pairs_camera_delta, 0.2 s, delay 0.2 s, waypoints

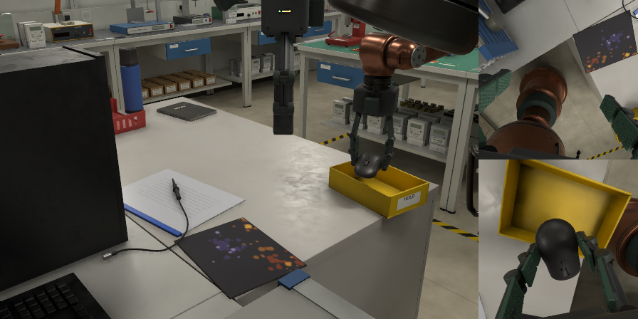R 323 -1 1182, 2 93 38, 90 16 -42, 62. L 64 -62 696, 2 92 39, 9 -39 92, 138. Camera 1337, -2 -92 -39

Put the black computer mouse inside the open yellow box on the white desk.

R: position x=+40 y=-13 z=+29 rotation rx=+0.6 ry=+3.2 rz=+0.9 grip=-5 | L: position x=+0 y=+0 z=+0 rotation rx=+0.0 ry=+0.0 rz=+0.1
